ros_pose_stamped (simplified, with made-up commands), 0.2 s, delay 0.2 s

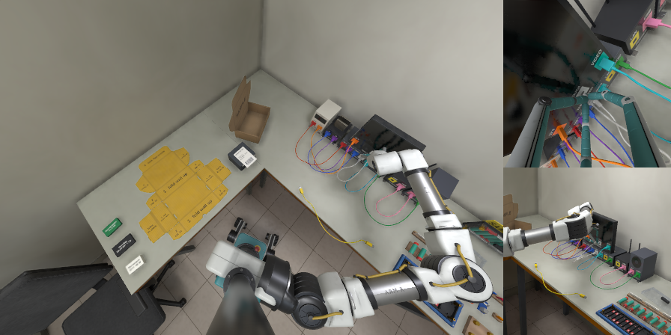R 776 -399 127, 62 -21 -76, -71 25 -66, 4, tips 0 -4 196, 10 3 198, -10 2 198. Base. Camera 161 15 931, 34 16 -93, 42 -91 -1
pose: {position: {x: 0.7764, y: -0.3990, z: 0.1269}, orientation: {x: -0.543, y: 0.763, z: -0.284, w: 0.204}}
gripper: {position: 0.0039}
thumb: {thumb_x: 0.0000, thumb_y: -0.0038, thumb_z: 0.1962}
index: {index_x: 0.0103, index_y: 0.0028, index_z: 0.1982}
middle: {middle_x: -0.0103, middle_y: 0.0025, middle_z: 0.1982}
base: {forward: 0.0000, left: 0.0000, turn_left: 0.000}

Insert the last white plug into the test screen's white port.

pose: {position: {x: 0.7862, y: -0.4029, z: 0.1249}, orientation: {x: -0.543, y: 0.763, z: -0.285, w: 0.204}}
gripper: {position: 0.0000}
thumb: {thumb_x: 0.0000, thumb_y: -0.0043, thumb_z: 0.1960}
index: {index_x: -0.0027, index_y: -0.0002, index_z: 0.1932}
middle: {middle_x: 0.0021, middle_y: -0.0010, middle_z: 0.1940}
